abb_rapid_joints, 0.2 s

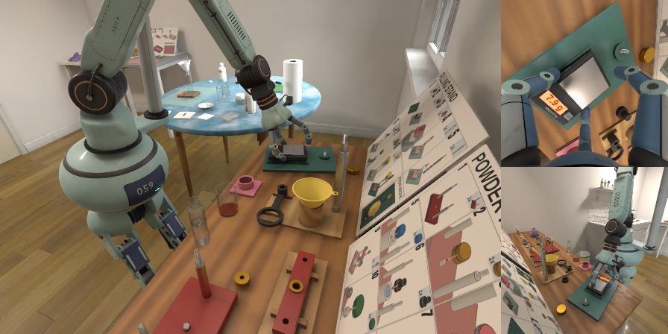R joints -36 26 120 114 -10 -46, 418 294 50, 38 17 -91, 78 -59 22, 88, tips 0 -49 147, 49 28 147, -43 27 147. Torso joints 280. Base. Camera 766 -400 463, -50 69 -53, 83 56 -6
MoveAbsJ [-36.3,25.7,119.6,113.6,-10.0,-46.1], vmax, fine, tool0;
g_MoveTo 87.8;
Set_thumb [0.0,-49.0,146.6];
Set_index [48.8,28.1,146.8];
Set_middle [-42.8,26.6,146.9];
Set_torso [280.0];
Set_base [0.0,0.0,0.0];

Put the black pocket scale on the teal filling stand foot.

MoveAbsJ [-36.3,26.4,119.8,109.2,-9.7,-41.7], vmax, fine, tool0;
g_MoveTo 72.8;
Set_thumb [0.0,-39.2,145.5];
Set_index [48.5,28.2,146.7];
Set_middle [-33.0,14.9,145.7];
